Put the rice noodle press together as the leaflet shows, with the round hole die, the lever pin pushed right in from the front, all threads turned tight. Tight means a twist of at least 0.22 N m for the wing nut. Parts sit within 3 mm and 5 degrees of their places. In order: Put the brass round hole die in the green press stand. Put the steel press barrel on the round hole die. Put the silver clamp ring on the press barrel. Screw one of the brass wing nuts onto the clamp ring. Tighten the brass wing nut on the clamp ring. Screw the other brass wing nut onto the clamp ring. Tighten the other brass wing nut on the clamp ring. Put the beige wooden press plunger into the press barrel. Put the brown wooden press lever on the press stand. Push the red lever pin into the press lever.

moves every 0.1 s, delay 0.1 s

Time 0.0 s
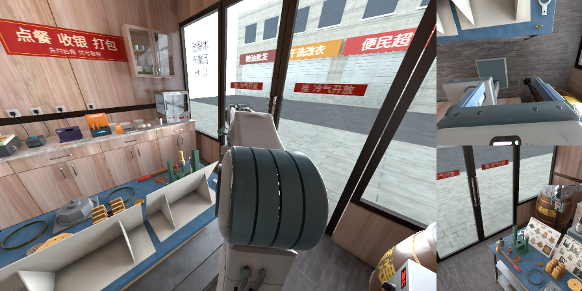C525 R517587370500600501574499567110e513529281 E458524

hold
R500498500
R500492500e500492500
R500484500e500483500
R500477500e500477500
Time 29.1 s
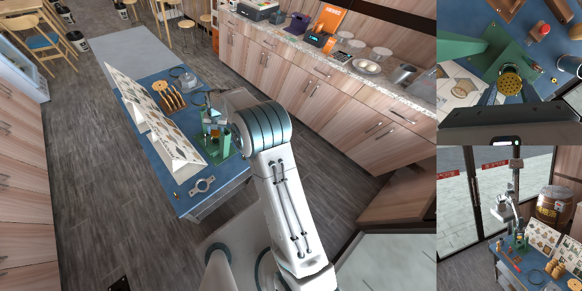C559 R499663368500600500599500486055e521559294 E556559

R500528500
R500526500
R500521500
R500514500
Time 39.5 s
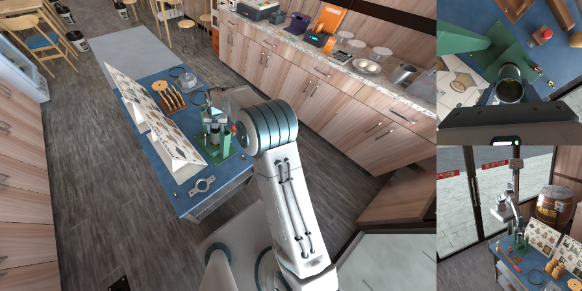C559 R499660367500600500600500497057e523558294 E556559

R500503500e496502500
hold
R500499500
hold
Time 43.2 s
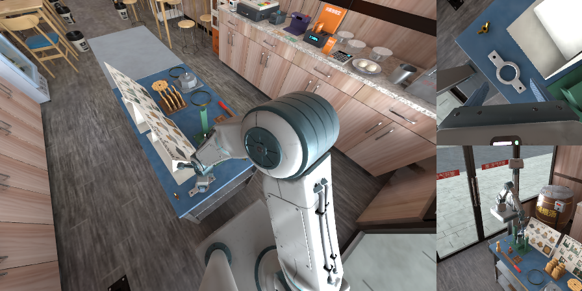C559 R482677307490599500496500600091e523542279 E556559

R500504500
hold
hold
hold
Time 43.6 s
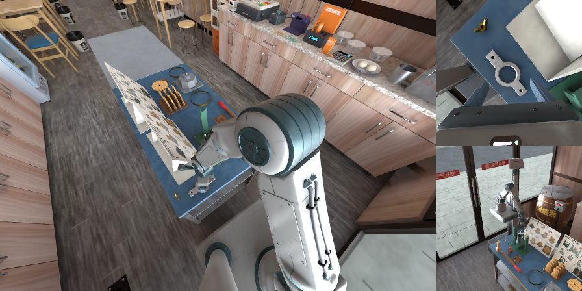C559 R482679307490599500496500600091e522544281 E556559

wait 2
R499509499
R497519497
R495526497
R495526497
R497522498500500500500
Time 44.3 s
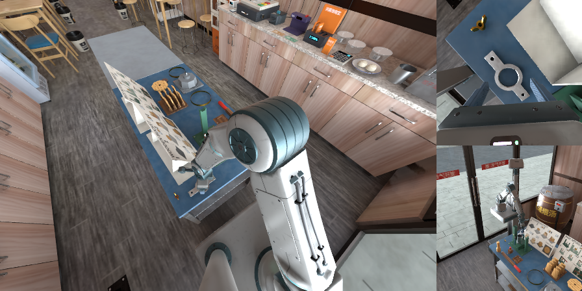C559 R481686306490599500496500600091e518548283 E556559

R498516499
R499509500
R500505500
hold
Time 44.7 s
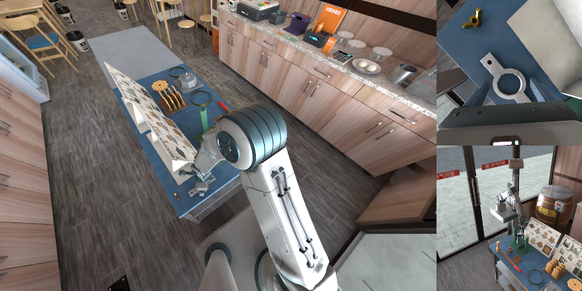C559 R480693306490600499496500600091e514553286 E556559

hold
hold
R500499500500500500460
R500500500500500500460
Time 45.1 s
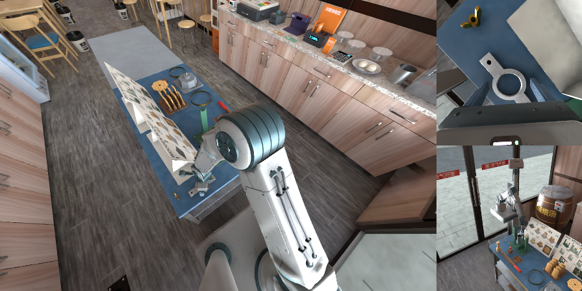C559 R480693306490599500496500600091e514553287 E556559

R500500500500501500460
R500500500500501500490
R500500500500500500490
R500500500500500500490
hold
R500500500500500500500
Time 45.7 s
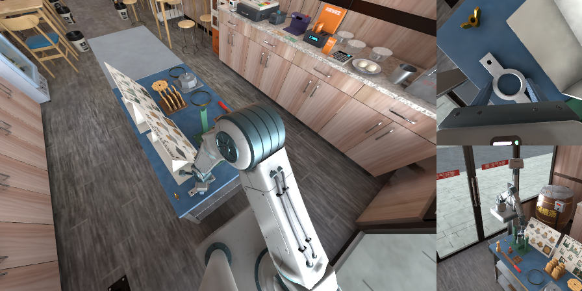C559 R480693306490599500497500600073e514553287 E556559

hold
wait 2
R501485500
R501468500
R501449501
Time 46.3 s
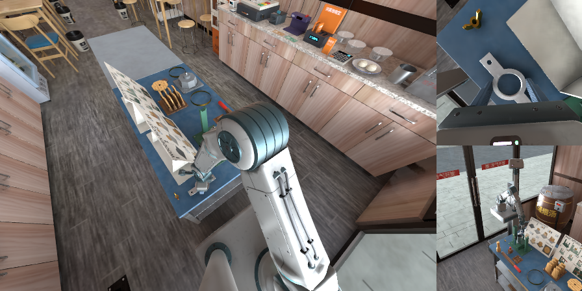C559 R480690306490599500497500600073e515552286 E556559

R501440501
R502434504e528462466
R503432506
R503432509
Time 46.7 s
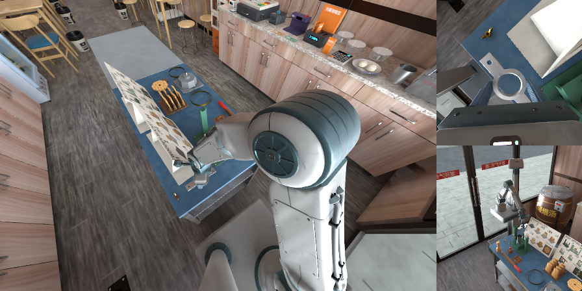C559 R480666307490599500497500600073e525538275 E556559

R504433513
R505435519
R506437526500500500500
R510445536
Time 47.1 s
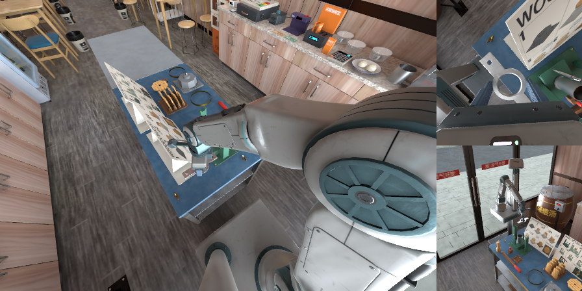C559 R482638313490599500497500600073e535527262 E556559

R513454545
R516471556
R518487563501501500500
R519500566
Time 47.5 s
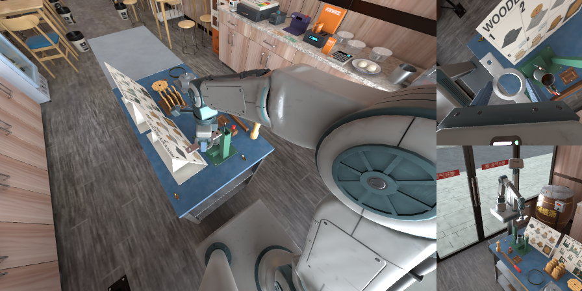C559 R488622333490599499497500600073e539528264 E556559

R518508565501501500500
R518519561501501500500
R516530555
R511538540e496531532
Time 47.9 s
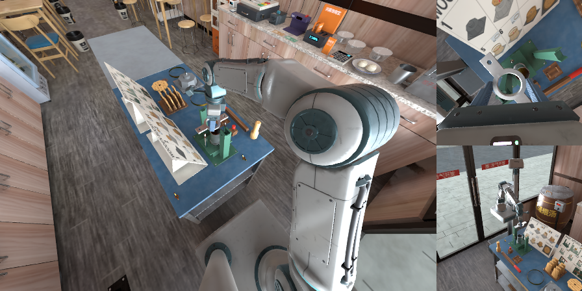C559 R496627358490600500498500600073e540539281 E556559

R507541524
R502535510
R501525503
R500514500
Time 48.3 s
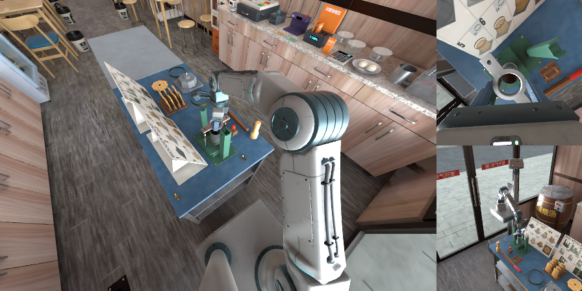C559 R499642367490600501498499600073e539550292 E556559

R499508499
hold
hold
R500499500
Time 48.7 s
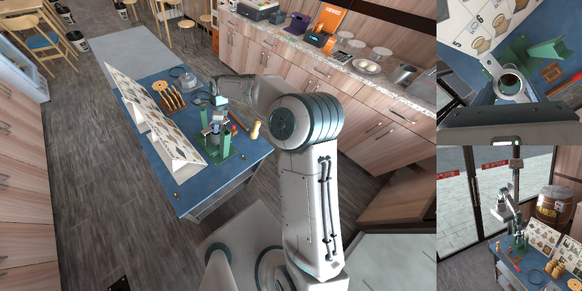C559 R498645367490600501498499600073e538551293 E556559

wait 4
R499506500500500501500
R499512500
R499514500
R500511500
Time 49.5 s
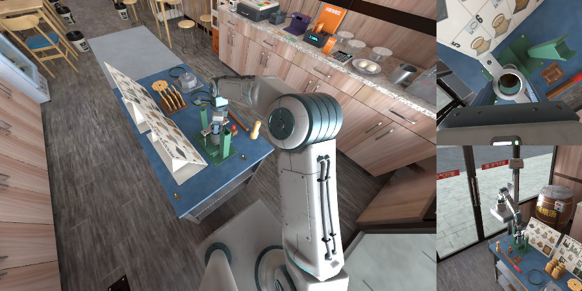C559 R498648367489599501498499600073e539552294 E556559

R500509499
R500508500
R500508500
R500508500
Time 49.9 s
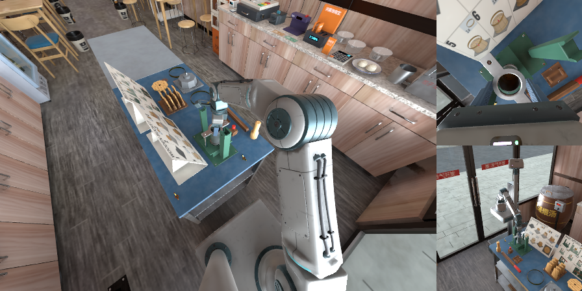C559 R498652367489599501498499600073e538554295 E556559

R500507499
R500504499
hold
hold
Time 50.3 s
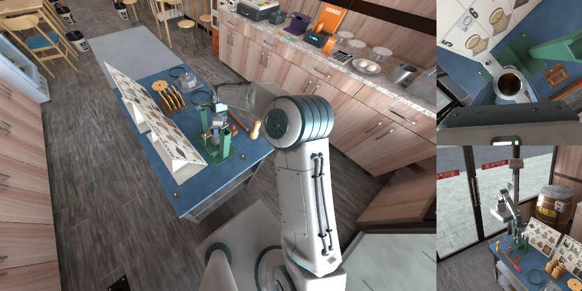C559 R498655367489599501498499600073e538555296 E556559

hold
R501501500
hold
hold
R500502500500500500512
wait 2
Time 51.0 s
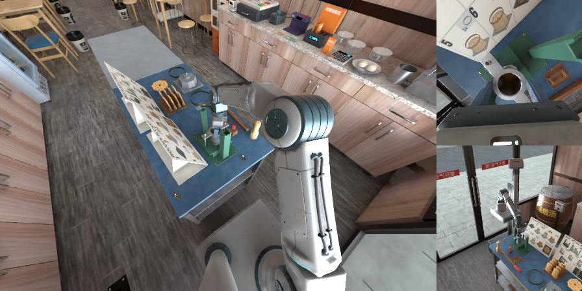C559 R498655367490599501498499600085e538555296 E556559

R500499499
R500497499
R500486499
R499473497500501500494
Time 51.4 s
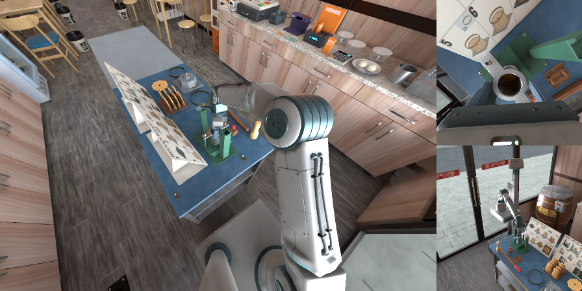C559 R498655367490599501498499600085e538555296 E556559

R496458488500503500500
R493452476500506499489
R488459461500510498500
R485472448499514498488
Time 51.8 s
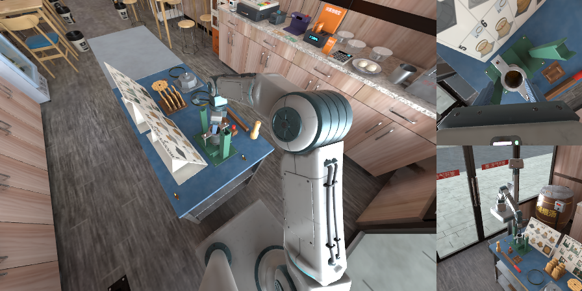C559 R496641363490599501502499600068e538547289 E556559

R482487441499516498500
R480495439499516498490
R478500439499517498500
R475501441499518498493
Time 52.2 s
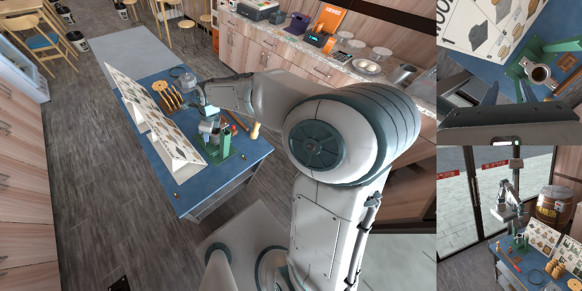C559 R489633341493600503523499597046e535533272 E556559

R471501443498519498500
R467501446498519498500e481491473
R465501453498518498500
R466501461499516498500
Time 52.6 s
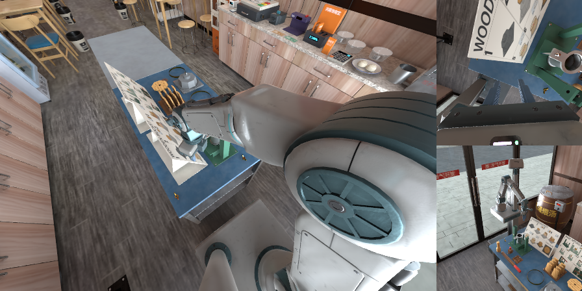C559 R477633317496600503548500588039e529527260 E556559

R470500471499514498500
R473503476499512499497
R470511476499512499500
R466523474499513499500
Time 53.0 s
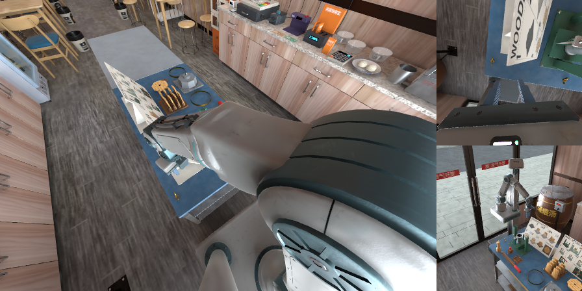C559 R464634304498600502565499576035e522527255 E556559

R468539476498513499500
R475551481499511500500
R484558487499507500500
R489559491500504500500
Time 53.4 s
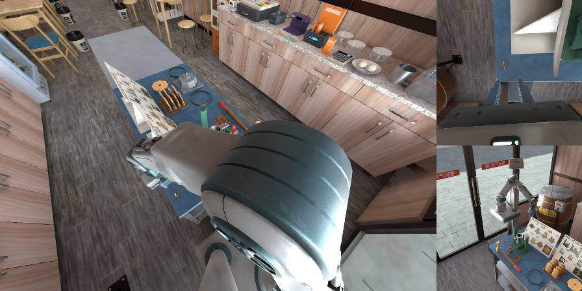C559 R452648295500600500577500564036e510534258 E556559

R494553495500502500500
R498543498500501501500
R500530499
R500521500
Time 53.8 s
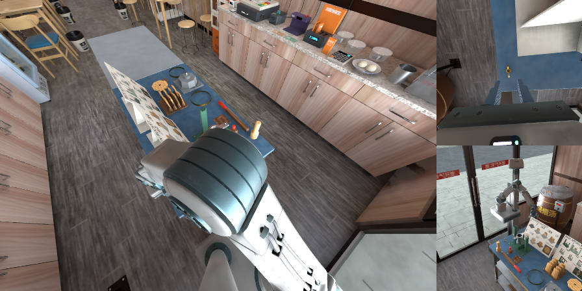C559 R449670293500600500579500561036e499544265 E556559

R499512500500500500500
R500507500
hold
hold
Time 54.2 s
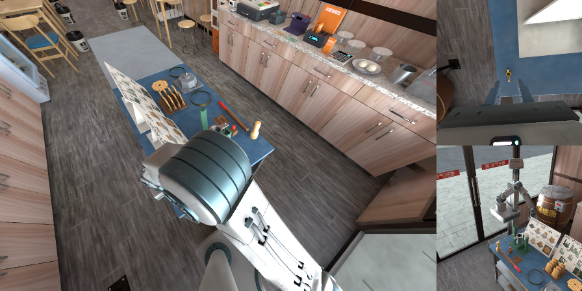C559 R449676293500600500579500561036e497548267 E556559

hold
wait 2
R499511499
R499523499
R499533498
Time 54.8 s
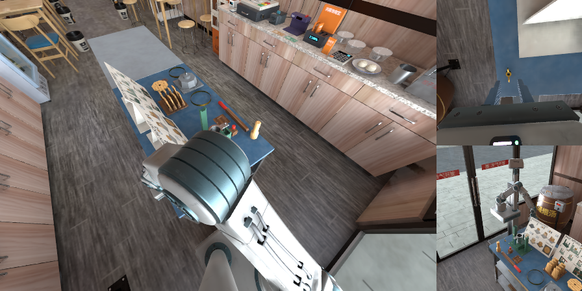C559 R448677293500600500579500561036e496548267 E556559

R499534499
R499528499
R500519500
R500510500
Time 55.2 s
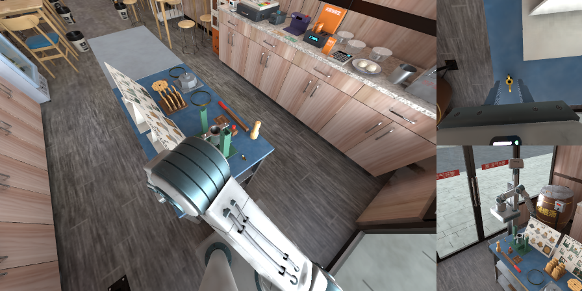C559 R448691292500600500579500561036e490557270 E556559

R500506500
hold
R500500500
hold
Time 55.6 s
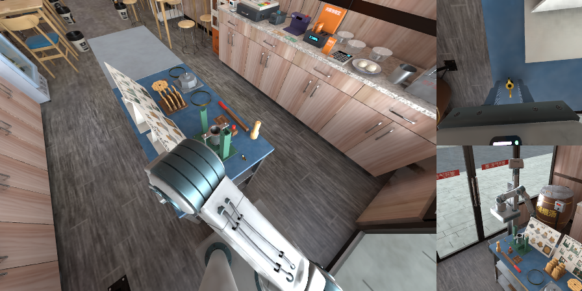C559 R448694292500600500579500561036e489559271 E556559

R501500500500500500464
R500500500
hold
hold
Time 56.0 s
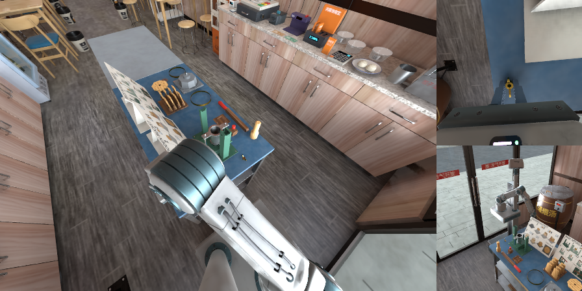C559 R448694292500600500579500561016e489559271 E556559

hold
hold
R501486500
R502470500e512479490
R504452500500498500500
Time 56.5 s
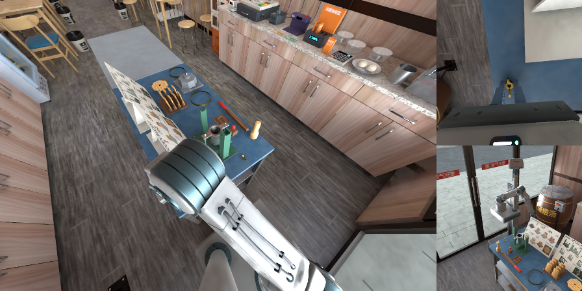C559 R448692292500600500579500561016e489558270 E556559

R508442500500496500500
R515437502500492500500
R522439504500488500500
R530448505500483499500
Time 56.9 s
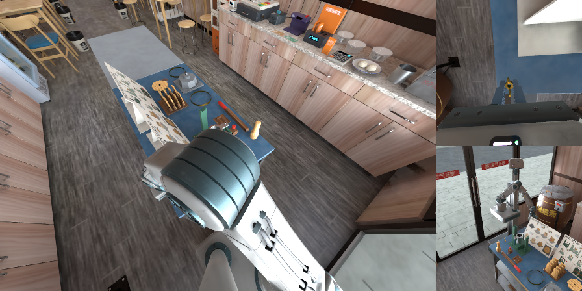C559 R451670292500600500576500565016e501543264 E556559

R536459505500481499500
R534473505500482499500
R529484505499484500500
R525491505499485500500
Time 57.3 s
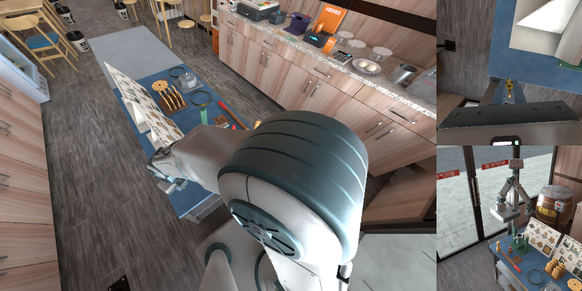C559 R464653294500600501558500581016e517531260 E556559

R526492507500485500500
R530490514500481500500
R533488522500475500500
R531487535500471500500
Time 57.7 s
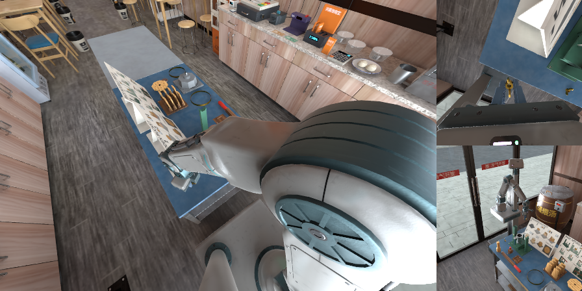C559 R475649297500600500537500593016e526528259 E556559

R526486545500470500500
R517486555500470500500
R509487561500471500500
R502487564501473500500
